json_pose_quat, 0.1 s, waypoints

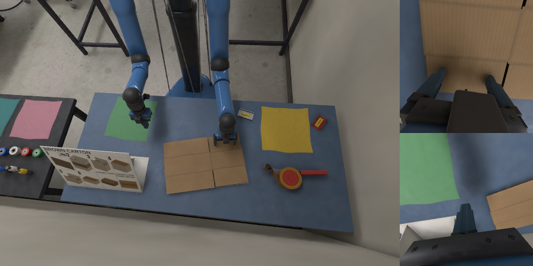R 565 -118 136, 21 0 -98, -1 100 0, 0. L 593 302 25, 15 1 -99, 13 -99 1, 94. Base. Camera 920 260 1067, -34 -9 -94, -10 99 -6
{"right": {"position": [0.565, -0.118, 0.136], "rotation": [0.107, -0.003, 0.994, -0.001], "gripper": 0.000}, "left": {"position": [0.593, 0.302, 0.025], "rotation": [0.000, 0.995, 0.064, 0.074], "gripper": 0.094}, "base": [0.000, 0.000, 0.000]}

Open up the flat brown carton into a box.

{"right": {"position": [0.566, -0.118, 0.136], "rotation": [0.108, 0.002, 0.994, 0.002]}, "left": {"position": [0.566, 0.283, 0.021], "rotation": [-0.002, 0.997, 0.046, 0.069]}}
